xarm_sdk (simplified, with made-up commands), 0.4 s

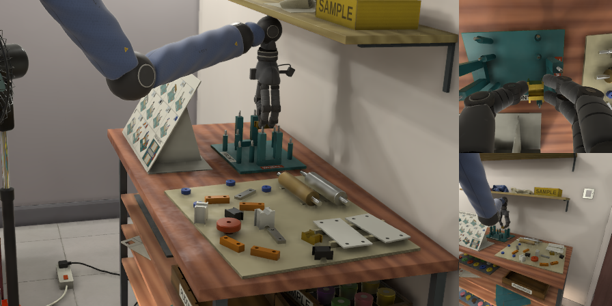R 848 -580 898, -1 -1 -100, -79 -61 1, 23, tips 0 -23 176, 15 21 178, -15 24 177. Base. Camera -1153 -1304 1464, 88 37 -30, 39 -92 4
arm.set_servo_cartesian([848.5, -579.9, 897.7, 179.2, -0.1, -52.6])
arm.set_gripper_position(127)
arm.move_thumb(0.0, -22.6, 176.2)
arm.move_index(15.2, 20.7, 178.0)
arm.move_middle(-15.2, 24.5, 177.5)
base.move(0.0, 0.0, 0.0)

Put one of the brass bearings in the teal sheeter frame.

arm.set_servo_cartesian([848.9, -590.4, 898.0, 179.0, -0.2, -53.6])
arm.set_gripper_position(45)
arm.move_thumb(0.0, -12.6, 172.9)
arm.move_index(15.2, 11.9, 175.1)
arm.move_middle(-15.2, 17.9, 175.1)
base.move(0.1, 0.1, 0.0)
